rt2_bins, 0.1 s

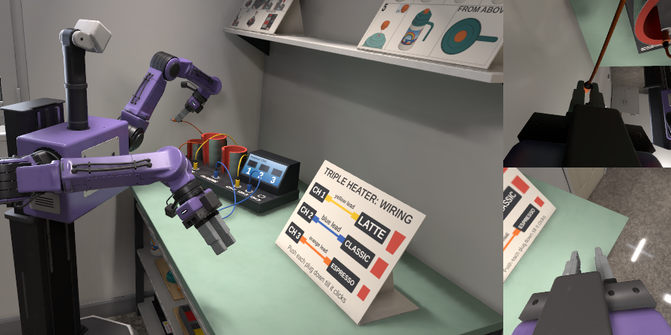R 658 -328 190, 68 -11 -73, -16 -99 0, 30. L 79 659 205, -64 -18 -74, 30 -95 -3, 14. Base. Camera 955 -1203 688, -26 91 -32, 95 29 6

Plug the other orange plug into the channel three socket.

0 128 128 128 128 128 128 173 143 120 138 128 134 133 255 128 128 128
